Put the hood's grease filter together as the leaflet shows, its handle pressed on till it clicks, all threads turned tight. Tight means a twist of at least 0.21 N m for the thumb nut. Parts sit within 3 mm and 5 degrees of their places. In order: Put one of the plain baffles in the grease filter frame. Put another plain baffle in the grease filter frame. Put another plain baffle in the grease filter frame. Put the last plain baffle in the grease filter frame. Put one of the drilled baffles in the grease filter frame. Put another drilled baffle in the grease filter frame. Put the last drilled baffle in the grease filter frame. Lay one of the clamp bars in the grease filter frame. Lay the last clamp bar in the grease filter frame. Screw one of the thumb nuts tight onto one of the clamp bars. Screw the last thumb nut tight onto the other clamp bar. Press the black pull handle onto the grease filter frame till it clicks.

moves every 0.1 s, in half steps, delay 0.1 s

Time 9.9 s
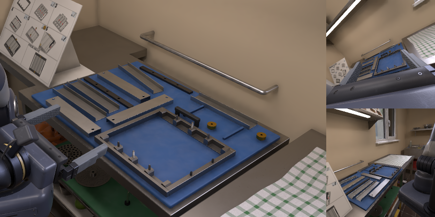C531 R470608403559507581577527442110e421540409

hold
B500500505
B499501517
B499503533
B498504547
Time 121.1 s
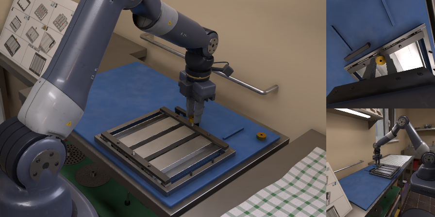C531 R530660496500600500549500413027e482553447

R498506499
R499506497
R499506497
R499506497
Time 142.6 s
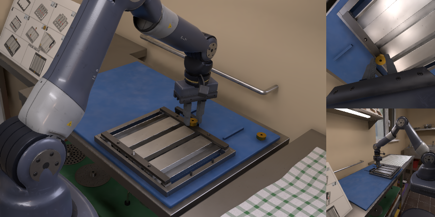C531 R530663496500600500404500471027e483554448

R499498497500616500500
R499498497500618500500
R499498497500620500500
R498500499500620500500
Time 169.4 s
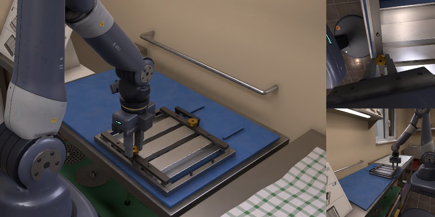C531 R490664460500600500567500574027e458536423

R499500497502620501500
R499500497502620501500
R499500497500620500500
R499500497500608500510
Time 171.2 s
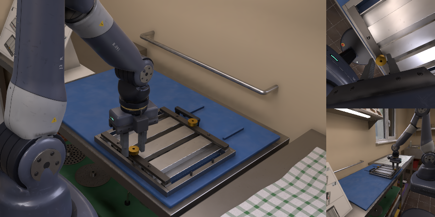C531 R490664460500600500580500560035e457536423

R501498498500380500500
R500498500500382500500
R500500500500382500500
R501500498498382499500
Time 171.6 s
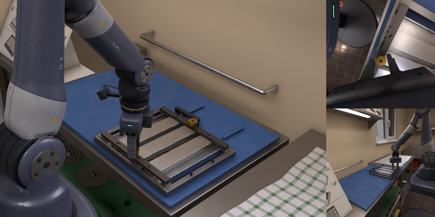C531 R490664460500600500503500600035e457536423

R501500498498382499500
R498500499500382500500
R498500499500380500500
R501498498500382500500
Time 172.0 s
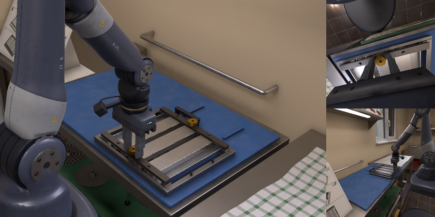C531 R490664460500600500418500557035e457536423

R501498498500382500500
R501500498500382500500
R501500498498382499500
R500500500498380499500
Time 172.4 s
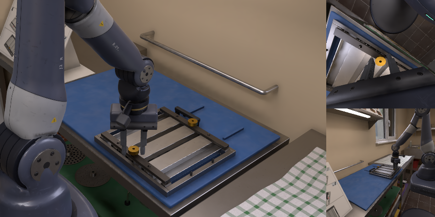C531 R490664459500600500401500483035e457536423

R500500500500382500500
R501500498500380500500
R501498498500382500500
R500498500500382500500
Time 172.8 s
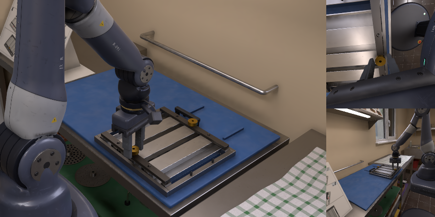C531 R490664460500600500451500413035e458536423

R501500498498382499500
R501500498498382499500
R500500500500390500481
R500500500500430500500
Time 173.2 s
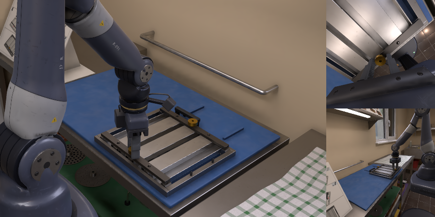C531 R490664460501600499535499406035e457536423

hold
R499498497500496500500
hold
hold
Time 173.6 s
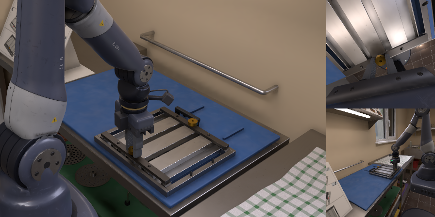C531 R490664460501600499554499416027e457536423

R499500497502550501500
R499500497502600501500
R499500497500618500500
R499500497500620500500
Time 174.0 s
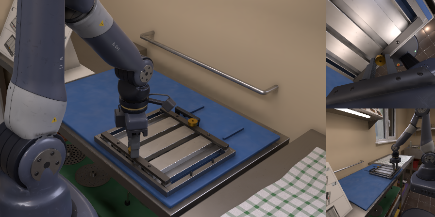C531 R490664460501600500510499401027e457536423

R499500497502618501500
R499500497502618501500
R499500497500620500500
R499500497500620500500
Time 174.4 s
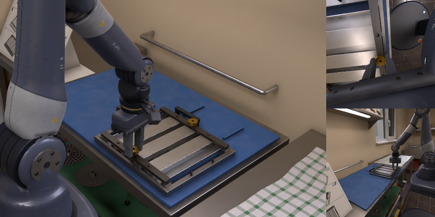C531 R490664460500600500430500428027e458536423

R499500497500620500500
R499500497500620500500
R499500497500620500500
R499500497500620500500
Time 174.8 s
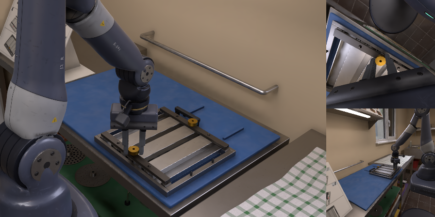C531 R490664460500600499400500509027e458536423

R499500497501620498500
R499500497501618498500
R499500497502618501500
R499500497502618501500
